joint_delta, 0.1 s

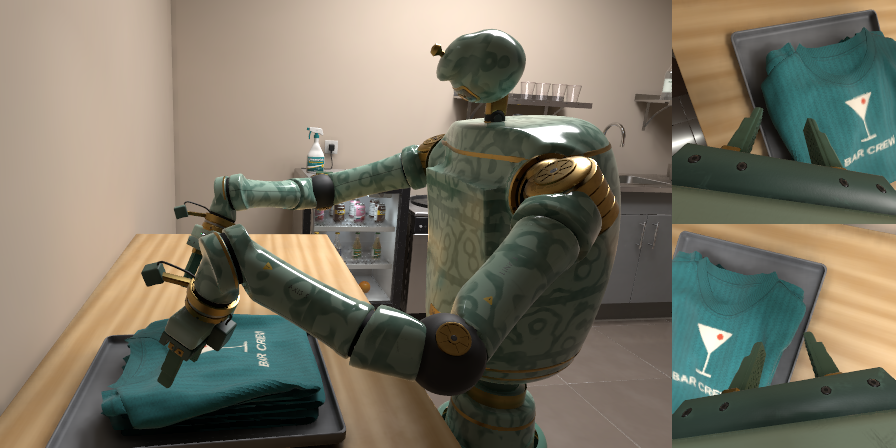R joints 74 29 -65 81 86 -84 40, 636 -131 137, 37 26 -89, 51 -86 -3, 51. L joints 60 31 -42 84 86 -97 36, 624 185 136, 35 -31 -88, -48 -87 12, 55. Torso joints 305. Base. Camera 538 872 523, -19 -95 -24, -98 18 5

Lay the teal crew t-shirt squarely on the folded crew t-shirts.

R472495505498433553575501 L467494514500442565553502 B500500500
